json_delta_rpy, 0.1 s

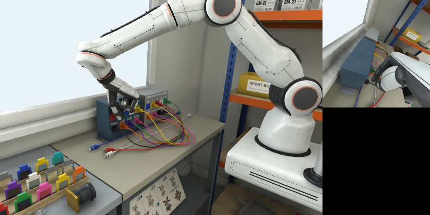R 628 223 119, 15 -3 -99, -19 -98 0, 0, tips 11 67 172, 26 66 175, 9 64 89, -14 61 79, -31 59 72. Base. Camera 6 783 427, 56 -77 -30, -79 -60 6

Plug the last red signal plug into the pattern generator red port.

{"arm": {"position": {"x": 2.7, "y": -0.2, "z": 1.2}, "rotation": {"roll": 0.5, "pitch": 0.0, "yaw": -0.9}, "thumb": {"thumb_x": -1.7, "thumb_y": -8.1, "thumb_z": 2.9}, "index": {"index_x": -1.2, "index_y": 8.1, "index_z": 3.2}, "middle": {"middle_x": 0.0, "middle_y": 0.0, "middle_z": -1.1}, "little": {"little_x": 0.0, "little_y": 0.0, "little_z": -1.0}}, "base": {"forward": -0.3, "left": -0.1, "turn_left": 0.0}}
